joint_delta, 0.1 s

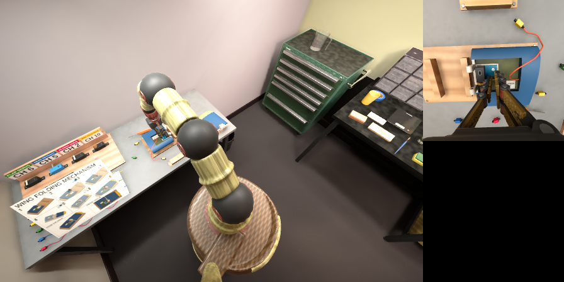R joints 16 49 27 68 0 36 -1, 685 -188 72, 0 0 -100, 26 96 0, 6. Torso joints 419. Base. Camera 23 134 1046, 31 -42 -85, -80 -59 0

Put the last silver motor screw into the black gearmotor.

R500501499499498501502514 B500500500
